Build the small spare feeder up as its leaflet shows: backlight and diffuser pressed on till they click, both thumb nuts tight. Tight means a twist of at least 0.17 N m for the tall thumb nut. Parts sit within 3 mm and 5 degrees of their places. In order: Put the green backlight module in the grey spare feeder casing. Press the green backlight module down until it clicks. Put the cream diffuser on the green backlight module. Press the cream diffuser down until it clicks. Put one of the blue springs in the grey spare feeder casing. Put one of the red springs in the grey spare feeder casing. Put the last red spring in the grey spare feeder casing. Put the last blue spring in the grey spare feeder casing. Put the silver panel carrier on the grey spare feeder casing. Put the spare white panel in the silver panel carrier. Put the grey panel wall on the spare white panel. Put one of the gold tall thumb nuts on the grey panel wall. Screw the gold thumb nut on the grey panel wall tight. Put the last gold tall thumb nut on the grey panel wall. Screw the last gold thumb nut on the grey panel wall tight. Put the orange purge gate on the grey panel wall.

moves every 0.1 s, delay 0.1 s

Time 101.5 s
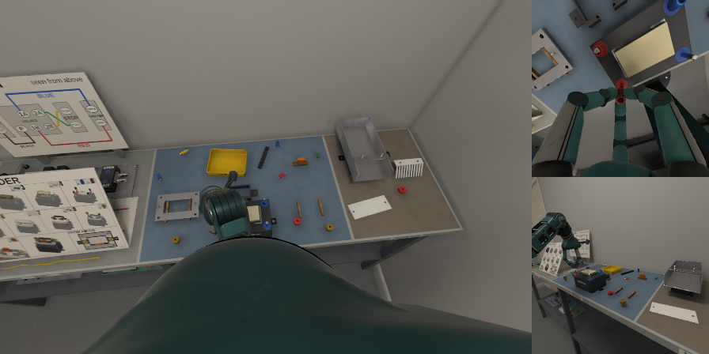C559 R472672315500600501561500421011t500486652i513507652m488507652e500647246

Ri495494497m504496497
Ri495494497m504496497
Rt500505498i495494497m504496497
R500501500i496495497m505496497
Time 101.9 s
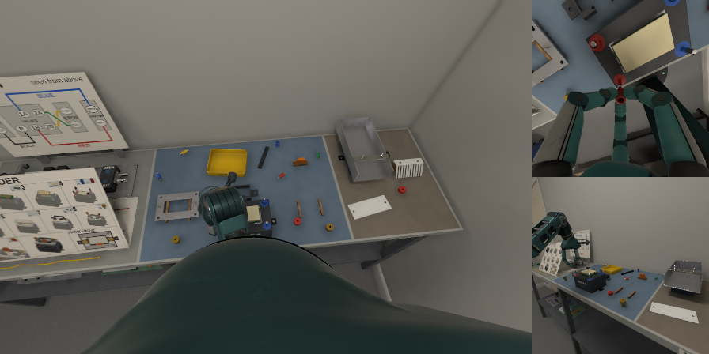C559 R472672315501600497561497421011t500486652i513507652m488507652e500647248

R500505501501500500500i496495497m505496498
R500507501i495494497m504496498
R500507501i495494497m504496498
R500506500i495494497m505496497
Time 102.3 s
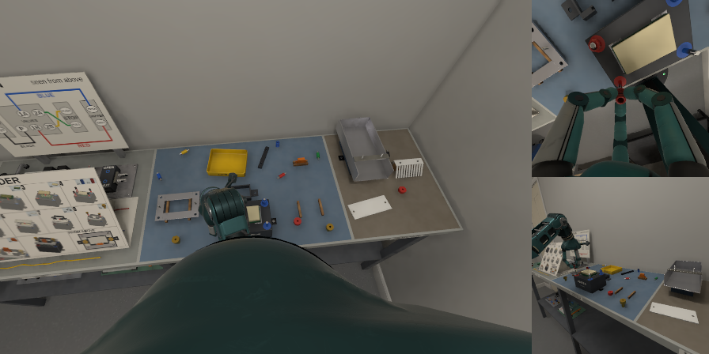C559 R472674315501600498561498421011t500486652i513507651m488507652e500647247

R500506500i496495497m505495497
R500505500i496495497m505495497
R500503500i496494498m504496498
Ri496494498m504496498
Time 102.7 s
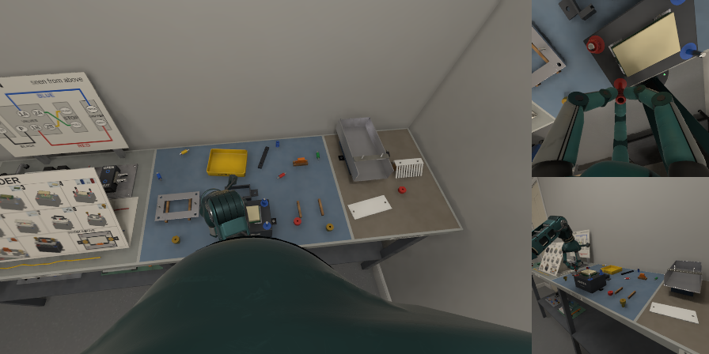C559 R472676315501600498561498421011t500486652i513507651m488507652e500647246

R500500500i495494498m504496498
Ri495494497m505495497
R500503500i495494497m505495497
R500509500i495494497m505495497
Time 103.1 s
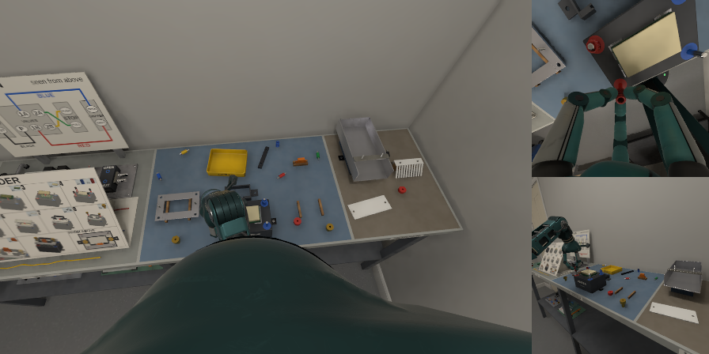C559 R472677315501600498561498421011t500487652i513507652m488507652e500647246

R500514500i495494497m504495498
R500515500i495494497m504495498
R500513500t500503499i498497498m503497498
Rt500501500i500499500m500500499
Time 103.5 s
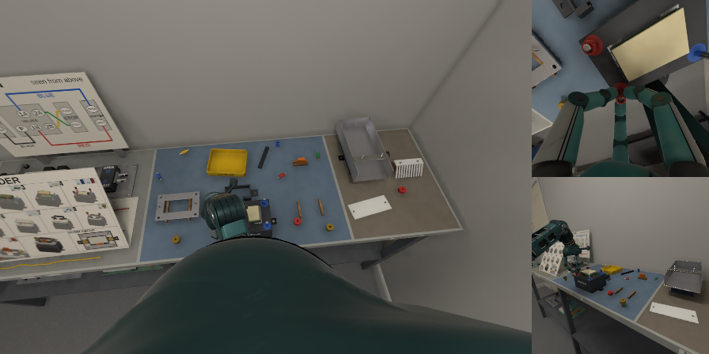C559 R472681315501600498561498421011t500487652i513507652m488507652e501647244

Rt500499500i501500500m499500500
Rt500498500i501501500m499501500
Rt500497500i502501500m498501500
Rt500497500i502501500m498501500
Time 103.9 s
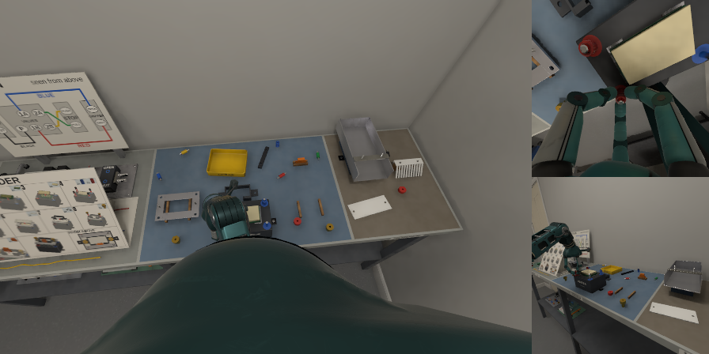C559 R472683315501600498561498421015t500485652i514508652m486508652e501647243

Rt500495500i504503500m495503500
Rt500495500
Ri503502500
hold
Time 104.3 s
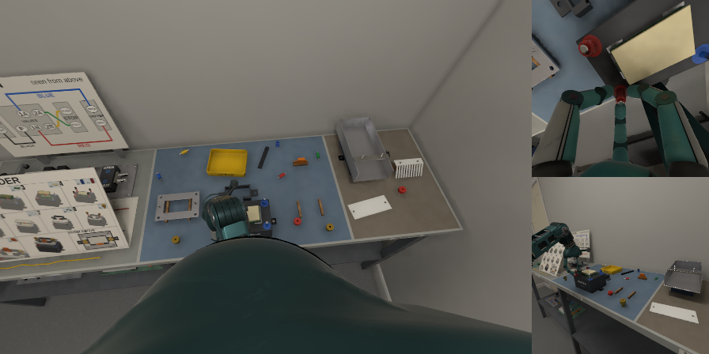C559 R472683315501600498561498421025t500479652i518510652m482510652e501647243

hold
hold
R500485500
R500471503502500501500t500498500i502501500m498501500
R497472521510498504500
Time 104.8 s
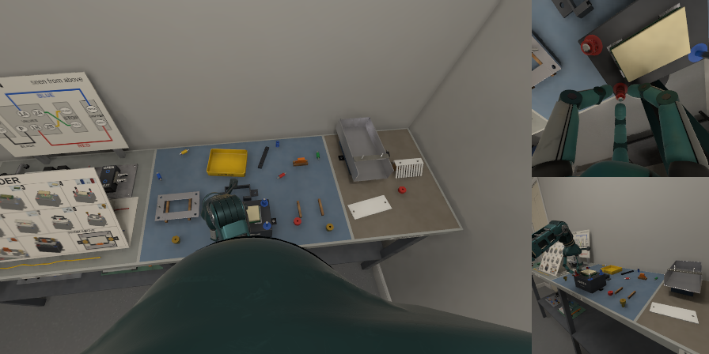C559 R472679315501600498561498421027t500478652i519511652m481511652e501647244

R494483539518496506500
R494491551525491506500
R496495554529485505500
R500498551530478500500
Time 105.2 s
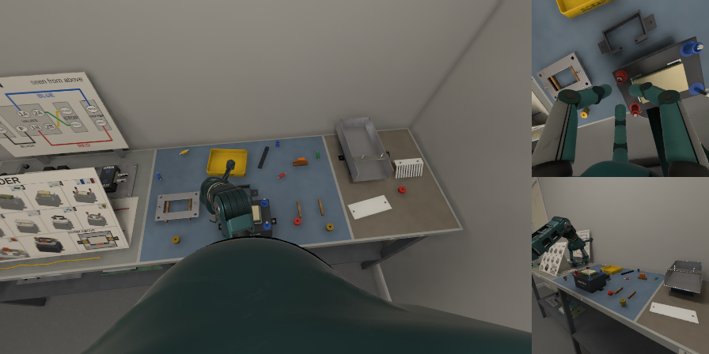C559 R469672332492597525567524430031t500476652i521512652m479512652e500647247

R503499546529474495500
R505499541528471488500
R507500536527469483500
R508500531525468478500
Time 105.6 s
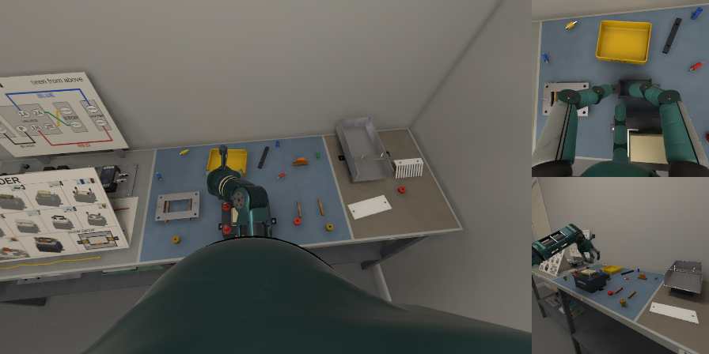C559 R470671351485581556590535473031t500476652i521512652m479512652e500647250

R509500526523468474500
R510499522521469470500
R511499519519470467500
R512499516517471464500
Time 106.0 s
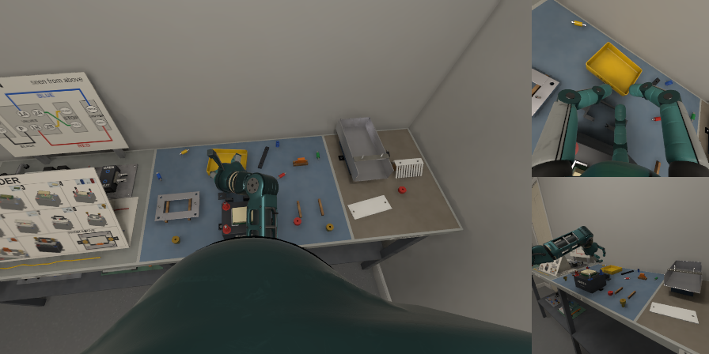C559 R474671362484566573597498523031t500476652i521512652m479512652e500646258

R513499513515471462500
R513499511512472461500
R513499509511473460500
R513499507509473458500
